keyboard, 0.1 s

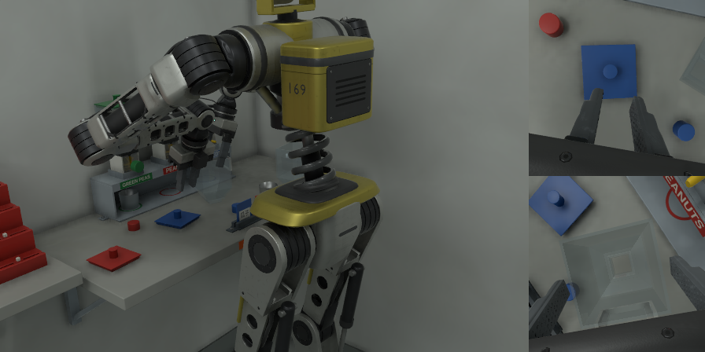R -168 476 1574, -30 94 -16, -46 0 89, 110. L -223 496 1413, -25 93 25, 70 0 72, 30. Base. Camera 610, -1 32 95, 100 4 0

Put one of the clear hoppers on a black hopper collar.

R> a2 f5 s1
